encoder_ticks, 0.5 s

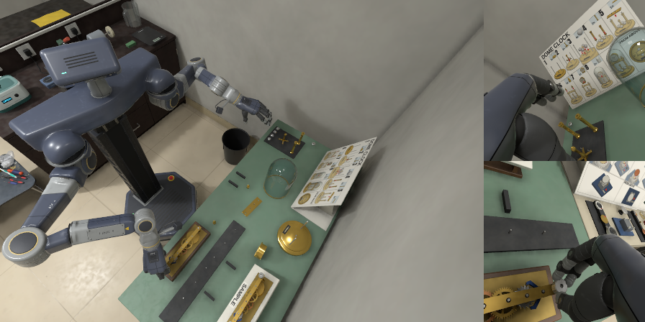R joints 52 93 -105 106 51 -80 102, 504 -273 89, 0 0 -100, 77 -64 0, 9, tips 10 37 123, 25 60 125, 6 62 125, -10 41 57, -22 42 51. L joints 100 80 -71 125 52 -66 37, 439 418 257, 35 20 -91, -89 -21 -39, 96, tips 15 12 123, 21 -106 124, 4 -106 125, -13 -107 122, -28 -104 102. Torso joints 534. Base. Camera 780 -260 1108, -27 46 -85, 81 59 7
2640,3106,853,3254,2629,1142,3212,9,10,37,123,25,60,125,6,62,125,-10,41,57,-22,42,51,3188,2958,1242,3470,2638,1302,2474,96,15,12,123,21,-106,124,4,-106,125,-13,-107,122,-28,-104,102,534,0,0,2048

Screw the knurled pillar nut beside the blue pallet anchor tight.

2620,3099,861,3239,2638,1097,3257,17,10,33,123,25,65,125,6,66,125,-9,41,58,-21,41,52,3188,2959,1243,3469,2639,1302,2473,96,15,12,123,21,-106,124,4,-106,125,-13,-107,122,-28,-104,102,534,0,0,2048
